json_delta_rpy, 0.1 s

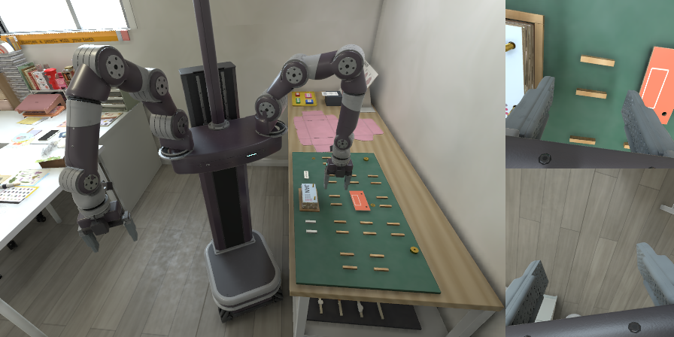R 341 -410 1034, 0 0 -100, 0 100 0, 94. L 241 403 894, 0 0 -100, 45 89 0, 72. Base. Camera 931 -165 1621, -77 23 -59, 33 94 -5

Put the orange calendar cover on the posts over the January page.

{"left": {"position": {"x": 8.7, "y": 20.4, "z": -5.7}, "rotation": {"roll": -0.1, "pitch": 0.1, "yaw": -0.2}}}
